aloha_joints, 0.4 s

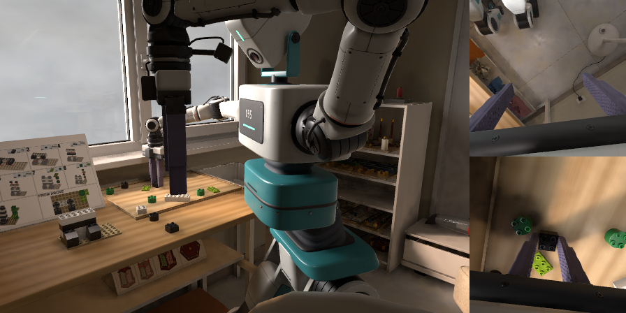R joints 75 84 -90 64 95 -76 -58, 368 -669 27, 0 0 -100, -60 80 0, 37. L joints -18 132 42 114 -47 88 -135, 355 260 316, 0 0 -100, 0 100 0, 128. Torso joints 308. Base. Camera 393 811 467, -24 -95 -22, -97 25 0
[-0.320, 2.305, 0.728, 1.986, -0.827, 1.529, -2.355, 1.00, 1.312, 1.459, -1.577, 1.110, 1.665, -1.322, -1.009, 0.29, 0.308, 0.000, 0.000, 0.000]

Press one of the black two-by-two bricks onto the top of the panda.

[-0.320, 2.305, 0.728, 1.986, -0.827, 1.529, -2.355, 1.00, 1.319, 1.463, -1.572, 1.115, 1.659, -1.333, -1.007, 0.00, 0.308, 0.000, 0.000, 0.000]
